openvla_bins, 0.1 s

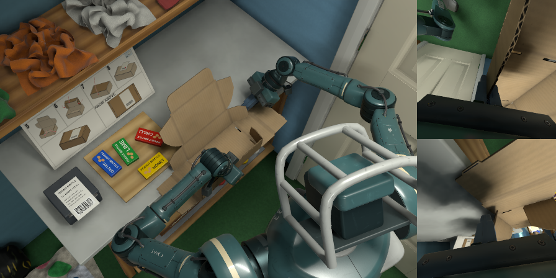R 116 -103 1564, -62 59 52, 42 81 -41, 0. L 72 96 1457, 27 17 95, -69 -65 32, 3. Base. Camera 1360, 3 -47 -88

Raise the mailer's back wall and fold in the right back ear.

128 134 121 130 145 140 0 128 128 128 128 128 128 0 128 128 128
